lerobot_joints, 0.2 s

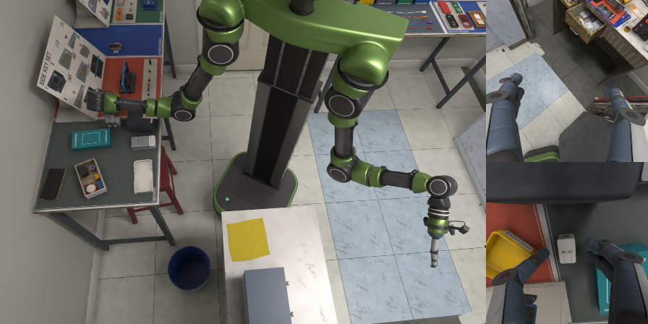R joints 62 18 82 -40 -97 -98, 252 -693 39, 0 0 -100, 87 50 0, 54, tips 0 -36 146, 12 35 147, -12 35 147. L joints 82 12 118 46 -91 89, 252 738 247, 20 61 -77, 97 -23 7, 126, tips 0 75 145, 12 -74 147, -12 -74 147. Torso joints 680. Base. Camera 814 162 1332, -44 -15 -89, -44 90 6
{"right_j1.pos": 62.0, "right_j2.pos": 18.1, "right_j3.pos": 82.5, "right_j4.pos": -40.5, "right_j5.pos": -97.0, "right_j6.pos": -98.4, "right_grip.pos": 42, "right_thumb_x.pos": 0.0, "right_thumb_y.pos": -35.8, "right_thumb_z.pos": 145.6, "right_index_x.pos": 11.5, "right_index_y.pos": 34.9, "right_index_z.pos": 146.6, "right_middle_x.pos": -11.5, "right_middle_y.pos": 34.8, "right_middle_z.pos": 146.8, "left_j1.pos": 81.7, "left_j2.pos": 11.9, "left_j3.pos": 118.0, "left_j4.pos": 46.3, "left_j5.pos": -91.0, "left_j6.pos": 89.4, "left_grip.pos": 100, "left_thumb_x.pos": 0.0, "left_thumb_y.pos": 75.2, "left_thumb_z.pos": 145.4, "left_index_x.pos": 11.5, "left_index_y.pos": -74.1, "left_index_z.pos": 146.5, "left_middle_x.pos": -11.5, "left_middle_y.pos": -74.1, "left_middle_z.pos": 146.5, "t1.pos": 679.8, "forward.pos": 0.0, "left.pos": 0.0, "turn_left.pos": 0.0}

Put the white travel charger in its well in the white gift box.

{"right_j1.pos": 62.1, "right_j2.pos": 17.9, "right_j3.pos": 80.6, "right_j4.pos": -40.3, "right_j5.pos": -95.3, "right_j6.pos": -97.0, "right_grip.pos": 36, "right_thumb_x.pos": 0.0, "right_thumb_y.pos": -30.8, "right_thumb_z.pos": 145.6, "right_index_x.pos": 11.5, "right_index_y.pos": 29.9, "right_index_z.pos": 146.6, "right_middle_x.pos": -11.5, "right_middle_y.pos": 29.8, "right_middle_z.pos": 146.8, "left_j1.pos": 81.7, "left_j2.pos": 11.9, "left_j3.pos": 118.0, "left_j4.pos": 46.2, "left_j5.pos": -91.0, "left_j6.pos": 89.4, "left_grip.pos": 100, "left_thumb_x.pos": 0.0, "left_thumb_y.pos": 75.2, "left_thumb_z.pos": 145.4, "left_index_x.pos": 11.5, "left_index_y.pos": -74.1, "left_index_z.pos": 146.5, "left_middle_x.pos": -11.5, "left_middle_y.pos": -74.1, "left_middle_z.pos": 146.5, "t1.pos": 679.8, "forward.pos": 0.1, "left.pos": 0.1, "turn_left.pos": 0.0}
